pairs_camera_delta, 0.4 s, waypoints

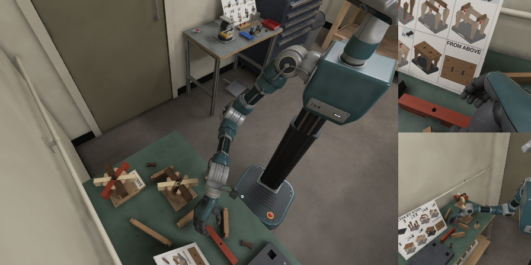R 51 370 846, 28 84 47, -79 48 -39, 46, tips 15 16 124, 21 77 125, 4 77 125, -13 77 121, -27 80 109. Camera 978, 3 -61 -79

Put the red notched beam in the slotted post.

position x=-4 y=+34 z=+44 rotation rx=-0.6 ry=-0.4 rz=-0.2 grip=+1 thumb thumb_x=+0 thumb_y=+0 thumb_z=+0 ring ring_x=+0 ring_y=+0 ring_z=+0 little little_x=+0 little_y=+0 little_z=+0
